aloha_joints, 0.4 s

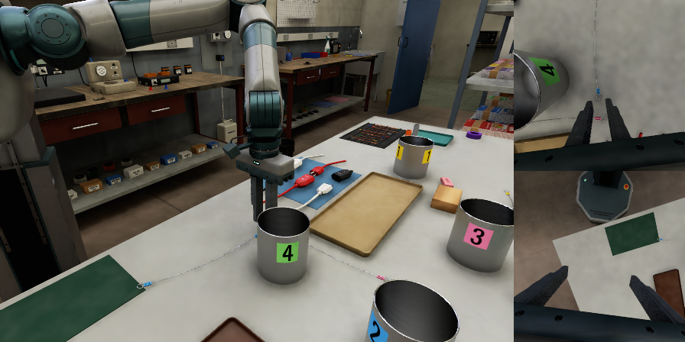R joints 105 13 -83 100 -74 97 -91, 521 28 1153, 0 0 -100, 0 100 0, 128. L joints 22 102 -55 117 -95 56 -45, 337 601 857, 0 0 -100, -91 -42 0, 26. Torso joints 731. Base. Camera 893 352 1269, -83 35 -43, 39 92 -1
[0.379, 1.779, -0.965, 2.038, -1.663, 0.970, -0.780, 0.20, 1.835, 0.233, -1.451, 1.747, -1.285, 1.699, -1.594, 1.00, 0.731, 0.000, 0.000, 0.000]

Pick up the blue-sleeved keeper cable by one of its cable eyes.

[0.370, 1.763, -0.977, 2.037, -1.686, 0.949, -0.755, 0.20, 1.835, 0.233, -1.451, 1.747, -1.285, 1.699, -1.594, 1.00, 0.731, 0.000, 0.000, 0.000]
